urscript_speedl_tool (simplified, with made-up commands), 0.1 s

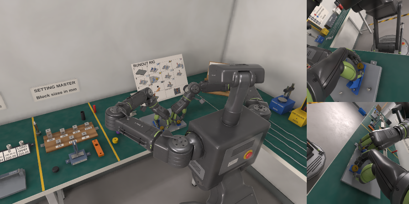R 171 834 1012, 0 100 -1, -87 0 -48, 25, tips 12 26 123, 24 68 125, 6 65 124, -10 43 56, -22 41 51. L 69 833 953, 0 100 -1, -96 0 29, 27, tips 16 -26 124, 25 -69 126, 6 -67 124, -10 -42 57, -22 -41 51. Base. Camera 882, 1 57 82, 100 -2 0

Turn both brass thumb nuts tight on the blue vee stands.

right: speedl(in_tool([-0.005, -0.007, -0.005, 0.06, 0.01, -1.55]), a=5)
right: rq_move(180)
right: set_thumb([0.000, 0.000, 0.000])
right: set_index([0.000, 0.000, 0.000])
right: set_middle([0.000, 0.000, 0.000])
right: set_ring([0.000, 0.010, -0.010])
right: set_little([0.000, -0.010, 0.010])
left: speedl(in_tool([0.001, 0.002, 0.006, 0.00, 0.00, -1.77]), a=5)
left: rq_move(179)
left: set_thumb([0.000, 0.000, 0.000])
left: set_index([0.000, 0.000, 0.000])
left: set_middle([0.010, 0.000, 0.001])
left: set_ring([0.001, -0.003, -0.012])
left: set_little([0.000, 0.000, 0.000])
set_base([0.000, 0.000, 0.00])
